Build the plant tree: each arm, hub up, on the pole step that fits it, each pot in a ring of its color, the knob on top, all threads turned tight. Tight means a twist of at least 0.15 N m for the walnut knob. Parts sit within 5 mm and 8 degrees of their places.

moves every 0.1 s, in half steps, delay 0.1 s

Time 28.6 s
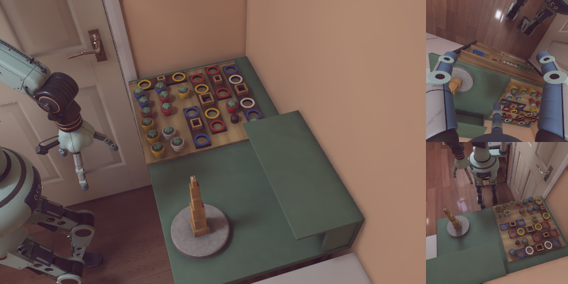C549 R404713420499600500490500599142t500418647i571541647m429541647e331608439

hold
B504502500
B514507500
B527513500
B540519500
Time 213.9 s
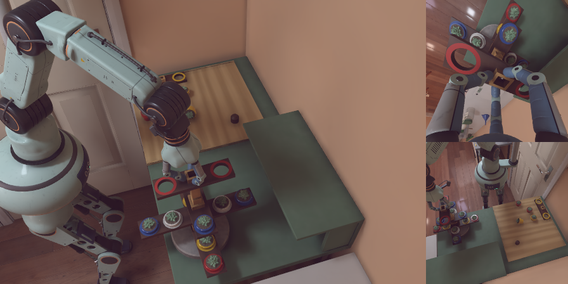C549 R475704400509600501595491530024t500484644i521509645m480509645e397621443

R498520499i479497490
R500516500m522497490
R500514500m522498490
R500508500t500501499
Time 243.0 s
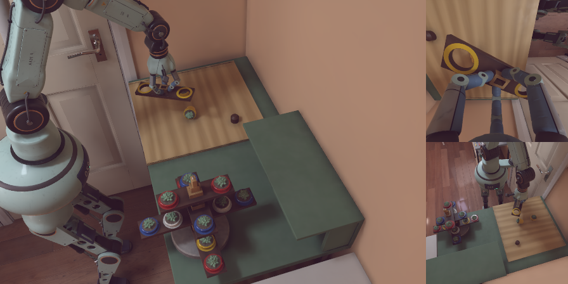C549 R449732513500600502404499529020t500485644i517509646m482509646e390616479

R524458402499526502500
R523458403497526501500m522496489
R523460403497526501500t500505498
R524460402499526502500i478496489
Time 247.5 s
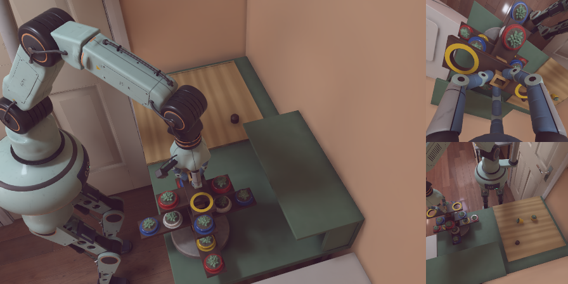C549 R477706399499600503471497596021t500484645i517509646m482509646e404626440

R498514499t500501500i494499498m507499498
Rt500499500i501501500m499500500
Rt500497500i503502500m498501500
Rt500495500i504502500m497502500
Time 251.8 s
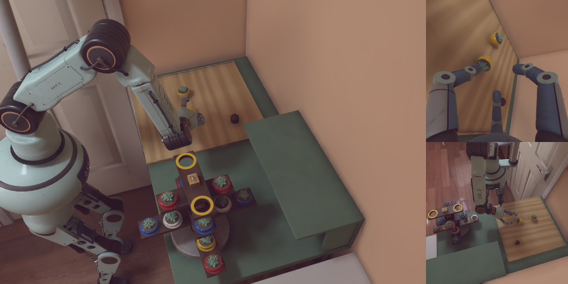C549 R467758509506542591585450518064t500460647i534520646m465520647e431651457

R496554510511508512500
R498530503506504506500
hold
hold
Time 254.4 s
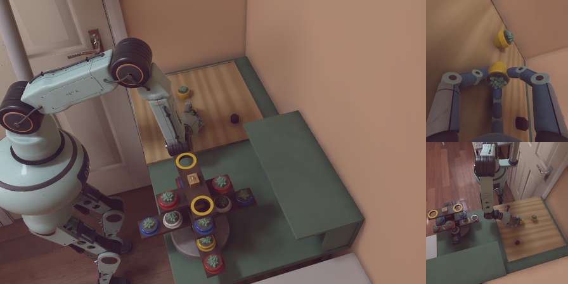C549 R466771521506537593588453513037t500474645i524515645m478514644e439664464

R500464500
R505444489
R509434475494500501500i469479479m529482481
R516426453486500500500
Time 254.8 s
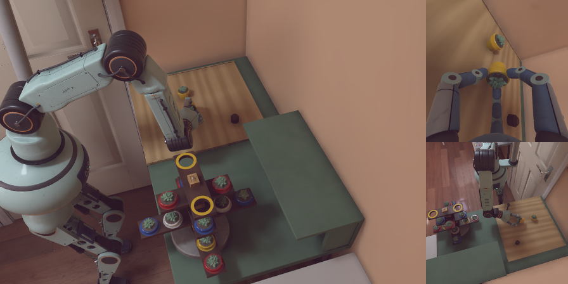C549 R467760518506539592588454514037t500473645i523515645m477513644e434654463

R520424435478500501500
R525424423475500503500
R525428419475500503500
R527432416475500503500
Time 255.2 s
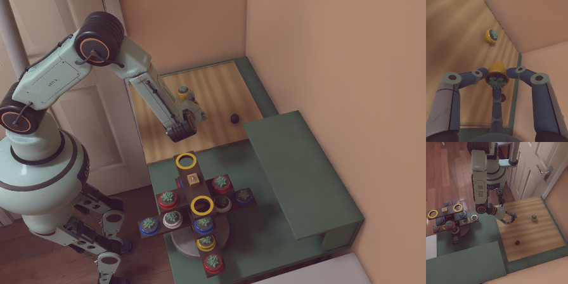C549 R471747504506553585588457520037t500473645i523514645m477513644e424641458

R527434416475502503500
R526436414474502500500
R524438413474500500500
R525440412475500503500i470478479
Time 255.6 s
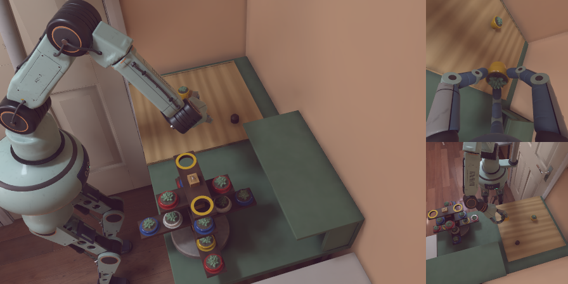C549 R476733486506568573589463527037t500473645i523514645m477513645e413630454

R524442413475502503500
R524440409473502502500
R521442407473500502500
R520446409473500502500t500526487i469478478m530481481
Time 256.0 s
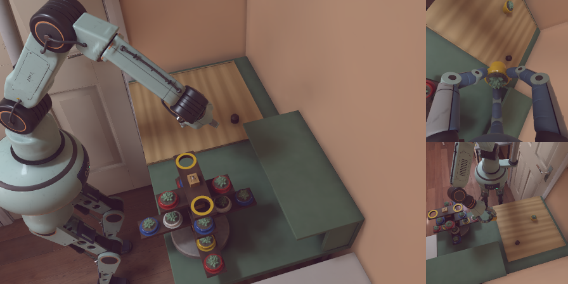C549 R482720466506581558589470533037t500473645i523514645m478513645e407625452

R519448410473502502500
R517448406473502502500
R516448404474502500500
R513452401474502500500
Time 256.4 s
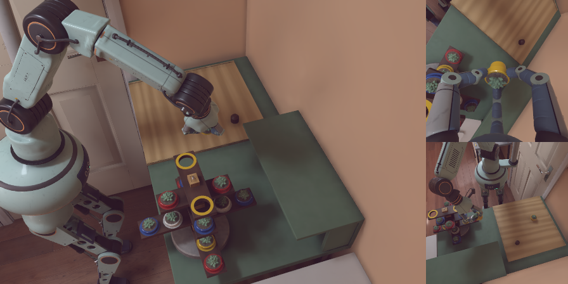C549 R485709445506591541590477537037t500473645i523514645m478513645e405624449

R509456404473502502500
R505458402473500502500
R504462401473500502500t500526488i470478479m529481481
R500464396473502502500
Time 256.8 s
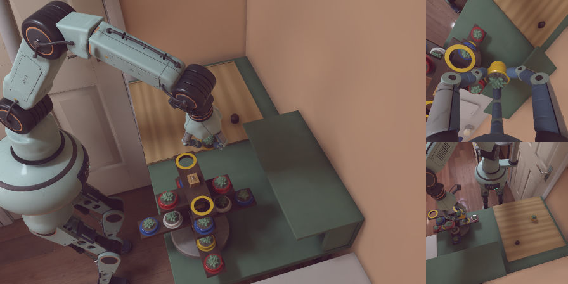C549 R487699423506597522591485540037t500473645i523514645m478513645e405625445

R496470398473502502500
R491476398473502502500t500526488m528482482
R485484396474502500500i471479480m527482483
R483498399474502500500
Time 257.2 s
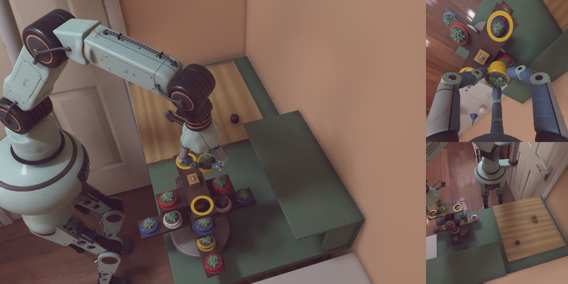C549 R486693400505600503591494540037t500473645i524513645m478513645e406627440

R483514411476500501500
R486528437481500500500t501525488i472480481m526482483
R491534469490500501500
R496524488
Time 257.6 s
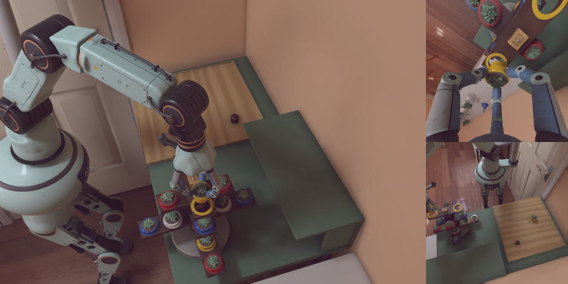C549 R482696383506599489592499540038t500473645i524513645m478513645e406628437

hold
R500500500498500499500
hold
hold
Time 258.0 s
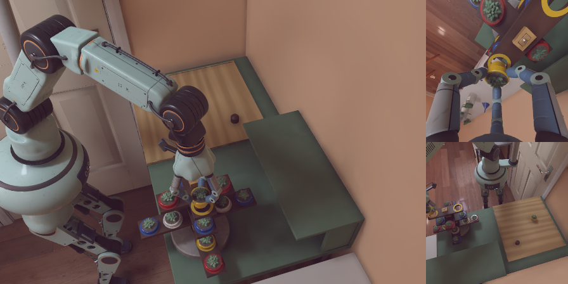C549 R482698383506599487592500540038t500473645i524513645m478513645e405628436

hold
R501512503494500491500
R500524504488500485500
R497530505488500485500
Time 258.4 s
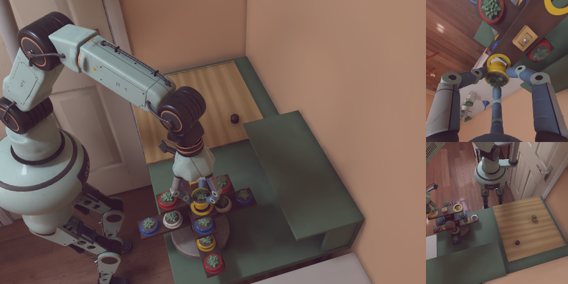C549 R483700383510598484591498540038t500473645i524513645m477513645e404627437

R498536503490500489500t501520492i477484487m520486489
R502532501494500494500t500507498i492494497m507495497
R502524501t500499500i501500500m499501500
R500512500t500497500i503501500m497502500
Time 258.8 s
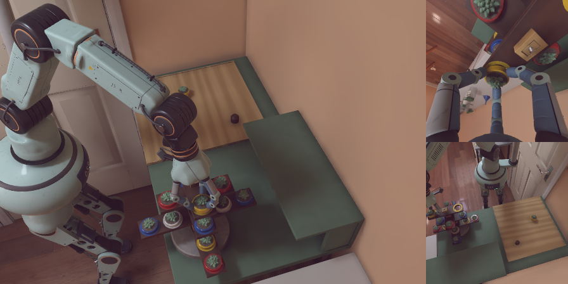C549 R483707383516596479591494541039t500472646i524514645m477513645e401624440

Rt500496500i504502500m495503500
R500502500m497502500
hold
R500498500
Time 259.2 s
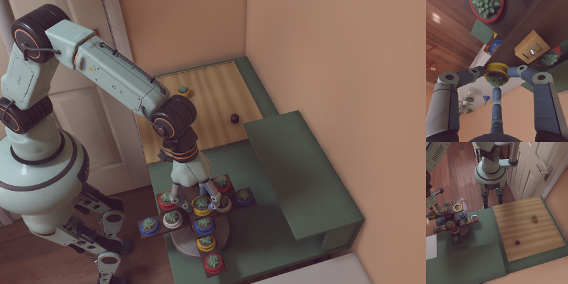C549 R482708383516596479591494541046t500467646i526515644m473515645e401624440

R500484500i504502501
R500468500
R500462507t500499500m497501501
R498468518t500498501i502501501m497502501
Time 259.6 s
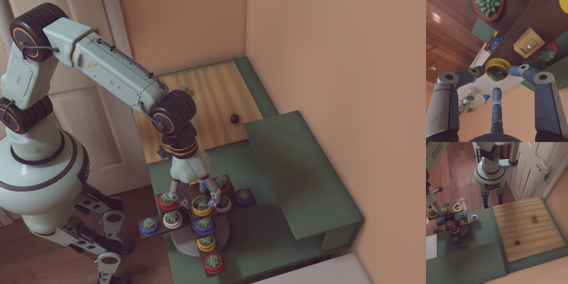C549 R482703384516596479591494541050t500467646i529516645m473516646e400623441

R496478544502500501500t500498501m497502501
R493490571503500502500t500498501i501501501
R489500592505500503500t500499500
R487506603505500503500t500499500m499501500
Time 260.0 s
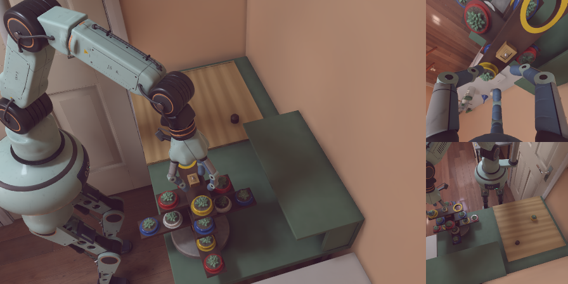C549 R481700395515597480591494540054t500465647i531517646m470517646e397620446

R488514606505500503500
R486520607505500503500
R488522606505502503500
R488524606507502504500
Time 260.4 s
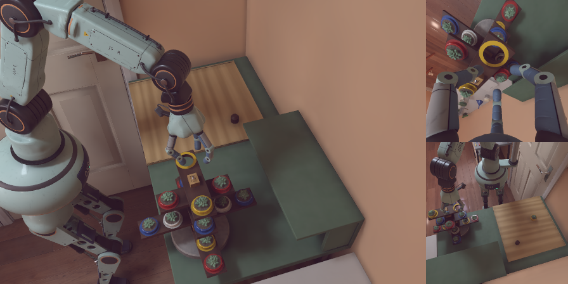C549 R478703418513598482591495540055t500464647i531518647m469518646e392616454

R487528603507500504500
R486532605507500504500
R486534605505500503500
R487534603505500503500
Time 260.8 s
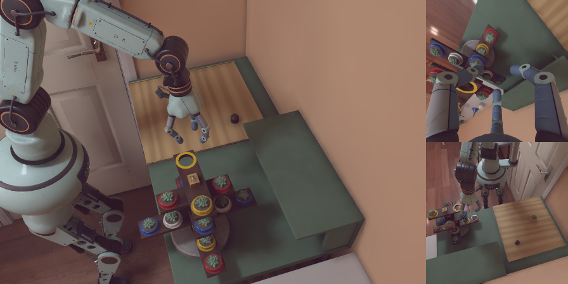C549 R475709441511598486592496539055t500464647i531518647m469518646e389614460

R488536601507500504500
R486538600507500504500
R486540600505500503500
R487540599505500503500
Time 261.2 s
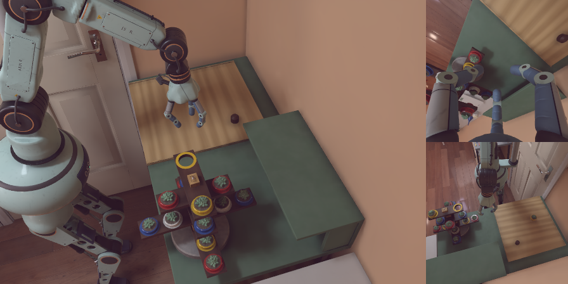C549 R472718463508599488592497539055t500464647i531518647m469518646e390615465

R486542600507500504500
R486542600
R488542597506500502500
R487544599508500503500
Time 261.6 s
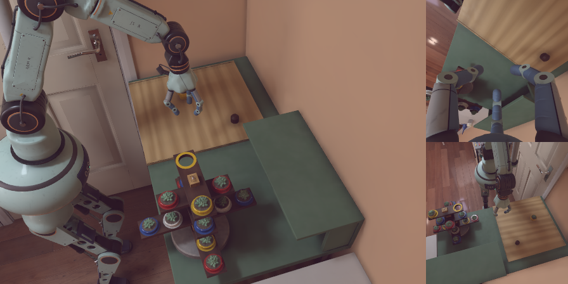C549 R469727485506599491592498539055t500464647i531518647m469518646e394617471

R486542597507500504500
R487542599505500503500
R487546599505500503500
R487546599505500503500
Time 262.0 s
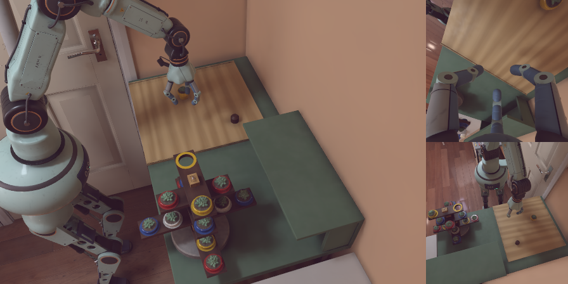C549 R466736507504600494592499538055t500464647i531518647m469518646e399621479

R487546599505500503500
R486546597508500503500
R487546596508500503500
R488546594505500503500
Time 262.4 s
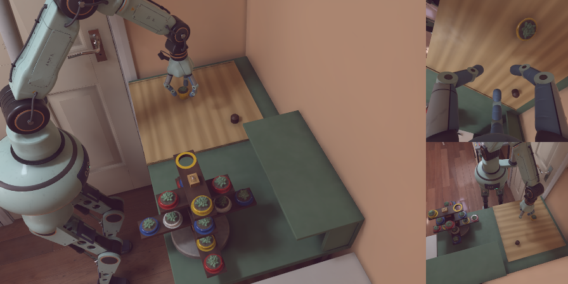C549 R462746528501600498592500538055t500464647i531518647m469518646e405628490

R488548594
R489544585
R490534565503500499500
R494524543
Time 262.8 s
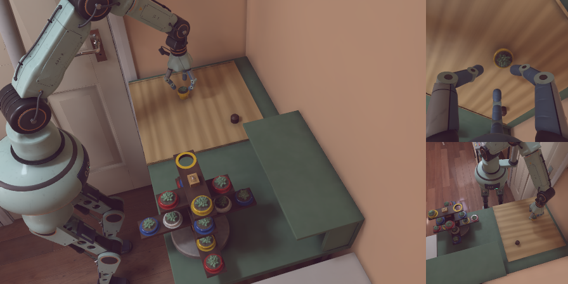C549 R460756547500600499592501538055t500464647i531518647m469518646e409638503

R498512522
hold
hold
hold
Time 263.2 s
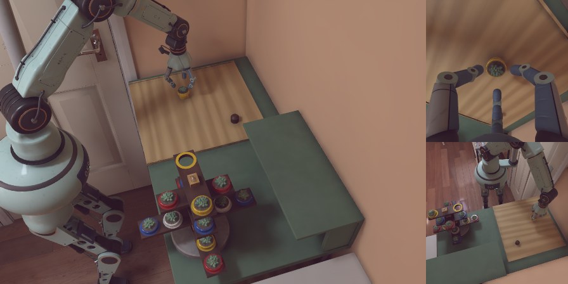C549 R459759552500600500592500538055t500464647i531518647m469518646e410641506

hold
R500510500
R498524499
R498536499
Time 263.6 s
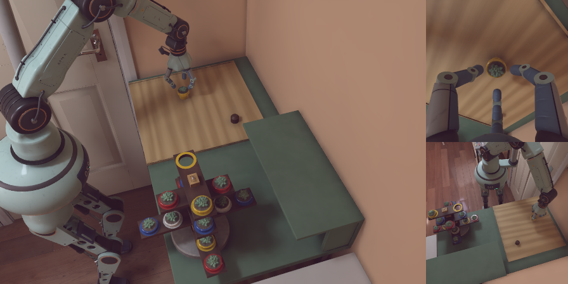C549 R459760552500600500592500538055t500464647i531518647m469518646e410641506

R500540500t500505500i496498500m505497500
R500536500m508495500
R501526498t500505500i496498500m504497500
R500514500t500505500i496498500m504497500
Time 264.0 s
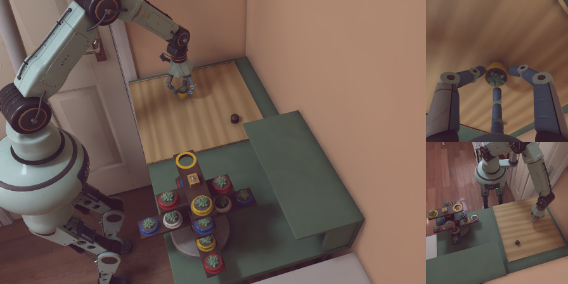C549 R459768552500600500592500538047t500468647i528516647m474515647e412645509

R500504500t500501500i496498500m499500500
Rt500506498i492495497m509495497
Rt500518493i479487490m523487489
R500498500t500528487i468481480m534481479
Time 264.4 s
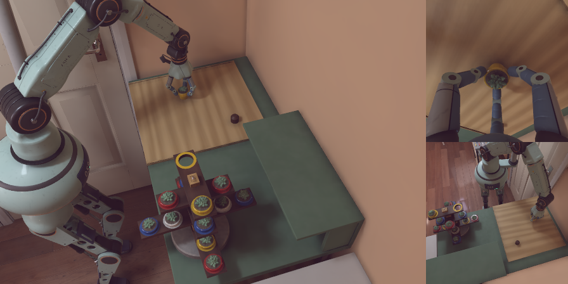C549 R459769551500600500592500538043t500470647i526515646m475514646e413646509

R500484500m532482480
R500468496t500525488i469483482m530483481
R502454475t500524489i470483483m530483482
R502444452t500523489m529483482
